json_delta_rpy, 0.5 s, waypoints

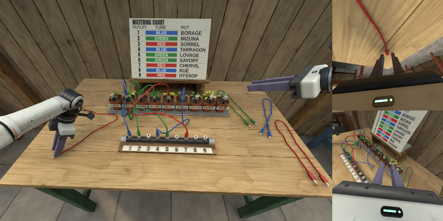R 515 -379 285, 70 45 -56, 54 -84 0, 24. L 505 414 34, -31 51 -81, -86 -51 0, 27. Base. Head -8 45. Camera 150 -11 576, 70 -10 -71, -14 -99 0

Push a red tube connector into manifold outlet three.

{"left": {"position": {"x": -1.2, "y": 2.9, "z": -17.3}, "rotation": {"roll": 0.0, "pitch": -0.1, "yaw": -0.1}, "grip": 0.00}, "base": {"forward": -0.1, "left": 0.0, "turn_left": 0.0}}
